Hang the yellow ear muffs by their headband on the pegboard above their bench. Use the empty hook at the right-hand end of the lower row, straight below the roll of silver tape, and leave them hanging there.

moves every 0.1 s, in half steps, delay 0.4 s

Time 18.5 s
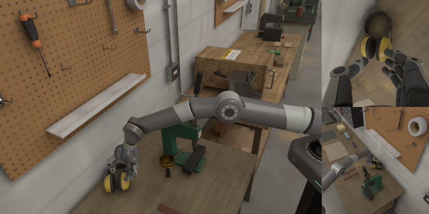C533 R430723449461592499592539507044t500469676i530530678m500537678r470530678e551631439

Rt500505500i500495500m500495500r500495500
Rt500505500i500495500m500495500r500495500
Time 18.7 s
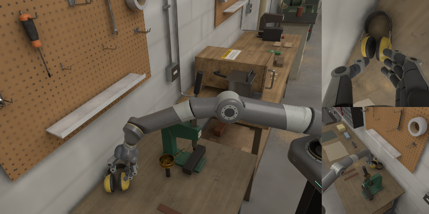C533 R430722449461592499592539507040t500471676i530528678m500535678r470528678e551632439

Rt500505500i500495500m500495500r500495500
Rt500505500i500495500m500495500r500495500
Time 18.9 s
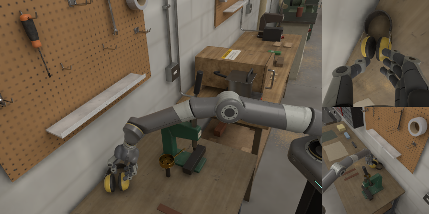C533 R430722449461592499592539507034t500474676i530525678m500532678r470525678e551632439

Rt500505500i500495500m500495500r500495500
Rt500505500i500495500m500495500r500495500
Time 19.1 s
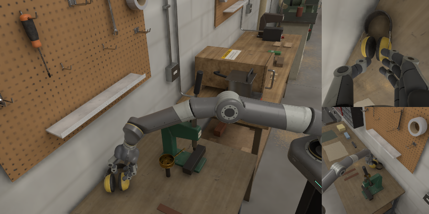C533 R430722449461592499592539507027t500478676i530522678m500528678r470522678e551632439

Rt500505500i500495500m500495500r500495500
Rt500505500i500495500m500495500r500495500
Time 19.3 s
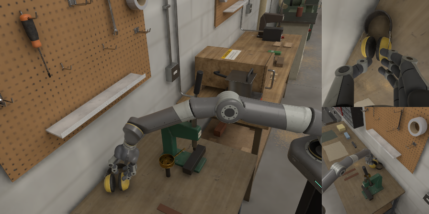C533 R430722449461592499592539507021t500480676i530519678m500525678r470519678e551631439

Rt500505500i500495500m500495500r500495500
Rt500495500i500504500m500498500r500504500
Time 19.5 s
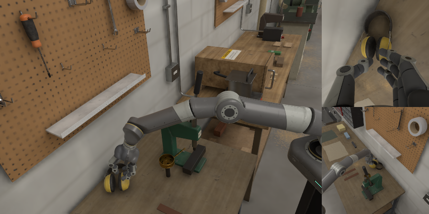C533 R430722449461592499592539507016t500483676i530516678m500522678r470516678e551631439

Rt500486500i500511500m500508500r500511500
Rt500483500i500519500m500512500r500519500
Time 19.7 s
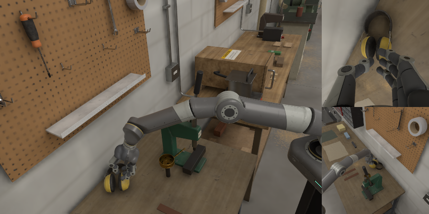C533 R430722449461592499592539507010t500486676i530513678m500519678r470513678e551631439

Rt500472500i500524500m500519500r500524500
Rt500476500i500528500m500524500r500527500
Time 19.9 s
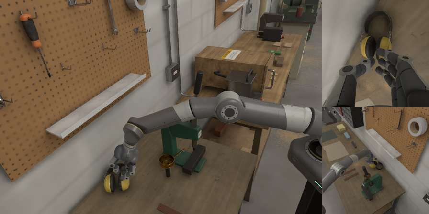C533 R430722449461592499592539507006t500488676i530511678m500517678r470511678e551631439

Rt500471501i500532500m500531500r500531500
Rt500472501i500526501m500526501r500526501
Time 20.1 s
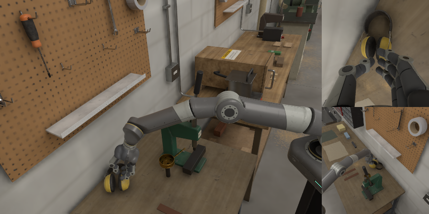C533 R430722449461592499592539507016t500481676i530517678m500520678r470517678e551631439

Rt500469499i500529500m500530500r500529500
Rt500468499i500525500m500526500r500525500
